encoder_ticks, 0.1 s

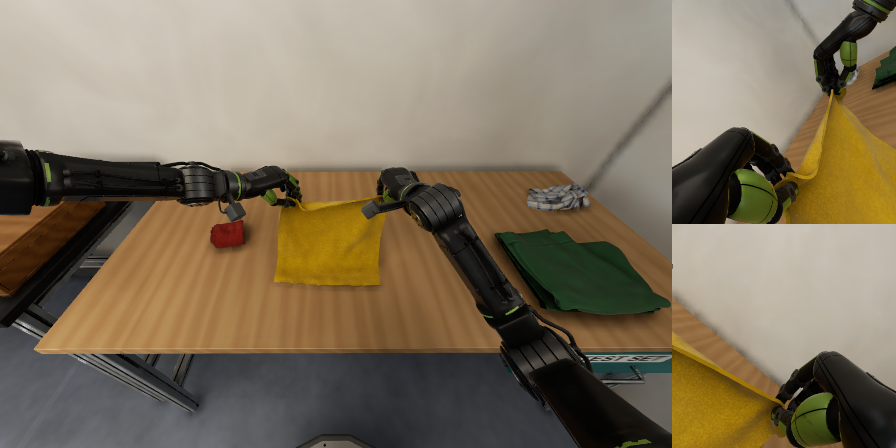R joints 40 21 -31 107 11 -69 29, 613 -118 1016, 48 8 -87, 86 14 49, 0, tips 17 45 122, 20 58 125, 2 48 126, -13 47 122, -27 49 109. L joints 114 37 -139 89 54 13 53, 607 109 1011, 31 -37 -88, -57 67 -48, 0, tips 20 -45 122, 22 -61 126, 4 -58 125, -12 -53 122, -28 -55 109. Torso joints 430. Base. Head 0 43. Camera 107 0 1404, 73 0 -68, 0 -100 0
2508,2289,1697,3263,2173,1261,2384,0,17,45,122,20,58,125,2,48,126,-13,47,122,-27,49,109,3347,2469,464,3066,2666,2201,2651,0,20,-45,122,22,-61,126,4,-58,125,-12,-53,122,-28,-55,109,430,0,0,2048,2047,2537

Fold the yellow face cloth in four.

2523,2276,1691,3198,2181,1292,2370,0,19,68,110,20,43,119,5,39,120,-13,48,122,-27,49,109,3325,2422,443,2994,2632,2233,2707,0,19,-65,111,20,-43,118,5,-50,121,-12,-53,122,-28,-56,109,430,0,0,2048,2047,2538
